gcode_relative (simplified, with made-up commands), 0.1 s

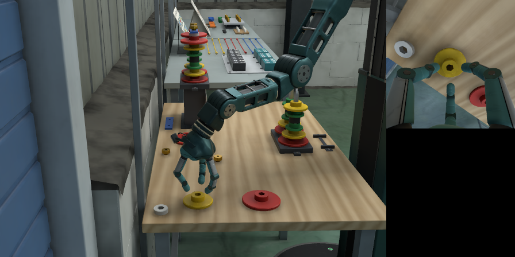R 571 175 57, -1 1 -100, -100 -9 1, 51, tips 0 -34 152, 29 17 152, -29 17 152. Base. Camera 808 1299 650, -18 -92 -35, -98 20 -1

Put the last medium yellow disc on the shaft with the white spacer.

G91 G1 X0.7 Y-0.2 Z-5.6 A0.0 B0.0 C0.0 S46.8
M100 (thumb) 0.0 1.5 -0.5
M100 (index) -2.6 -1.4 -0.4
M100 (middle) 2.7 -1.4 -0.5
